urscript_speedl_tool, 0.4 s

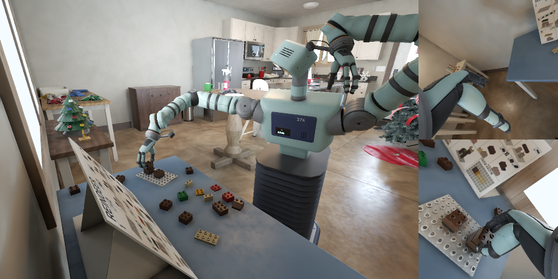R -271 407 785, 0 100 -2, -53 -1 -85, 26, tips 12 19 104, 19 57 105, 5 58 105. L 394 58 617, 0 100 0, 2 0 100, 81, tips 13 10 103, 18 -89 104, 3 -90 105. Base. Camera 1194, 0 34 94, 100 0 0

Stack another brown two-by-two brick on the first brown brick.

speedl(in_tool([0.001, -0.001, 0.017, 0.00, 0.00, 0.00]), a=5) # right
rq_move(221) # right
set_thumb([0.000, 0.000, 0.000]) # right
set_index([0.000, 0.000, 0.000]) # right
set_middle([0.000, 0.000, 0.000]) # right
speedl(in_tool([-0.001, -0.001, 0.000, 0.00, 0.00, 0.00]), a=5) # left
rq_move(0) # left
set_thumb([0.000, 0.000, 0.000]) # left
set_index([0.000, 0.000, 0.000]) # left
set_middle([0.000, 0.000, 0.000]) # left
set_base([0.000, 0.000, 0.000])
